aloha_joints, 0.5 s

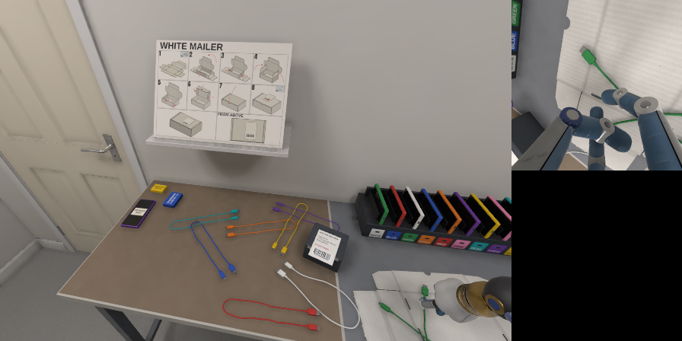R joints 113 68 91 131 97 -53 29, 390 -251 73, 42 -2 -91, -90 14 -41, 24, tips 0 28 102, 13 8 146, -14 8 146. Torso joints 531. Base. Camera 26 165 720, 79 13 -60, 17 -99 0
[1.972, 1.184, 1.586, 2.292, 1.701, -0.931, 0.506, 0.17, 0.000, 0.028, 0.102, 0.013, 0.008, 0.146, -0.014, 0.008, 0.146, 0.531, 0.000, 0.000, 0.000]

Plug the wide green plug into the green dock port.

[1.921, 1.021, 1.568, 2.266, 1.668, -0.876, 0.794, 0.17, 0.000, 0.028, 0.102, 0.013, 0.008, 0.146, -0.014, 0.008, 0.146, 0.531, 0.000, 0.000, 0.000]
